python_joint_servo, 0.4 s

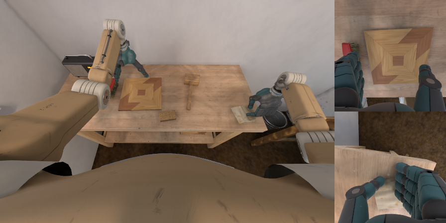R joints 18 45 65 -137 91 -20, 461 -582 910, -4 -1 -100, -99 -14 4, 28, tips 0 -29 180, 43 25 183, 14 25 183, -14 25 183, -43 25 183. L joints 50 13 59 15 -107 98, 653 241 1037, 0 0 -100, 0 -100 0, 156, tips 0 97 180, 43 -93 183, 14 -93 183, -14 -93 183, -43 -93 183. Torso joints 691. Camera 86 -3 1570, 48 1 -88, 1 -100 0
right.servo_j([0.307, 0.793, 1.134, -2.392, 1.581, -0.357])
right.gripper.move(0.028)
right.move_thumb(0.000, -0.029, 0.180)
right.move_index(0.043, 0.025, 0.183)
right.move_middle(0.014, 0.025, 0.183)
right.move_ring(-0.014, 0.025, 0.183)
right.move_little(-0.043, 0.025, 0.183)
left.servo_j([0.870, 0.234, 1.024, 0.268, -1.864, 1.704])
left.gripper.move(0.156)
left.move_thumb(0.000, 0.097, 0.180)
left.move_index(0.043, -0.093, 0.183)
left.move_middle(0.014, -0.093, 0.183)
left.move_ring(-0.014, -0.093, 0.183)
left.move_little(-0.043, -0.093, 0.183)
torso.move(0.691)

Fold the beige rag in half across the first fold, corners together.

right.servo_j([0.307, 0.790, 1.126, -2.396, 1.573, -0.361])
right.move_thumb(0.000, -0.028, 0.180)
left.servo_j([0.871, 0.233, 1.022, 0.268, -1.864, 1.704])
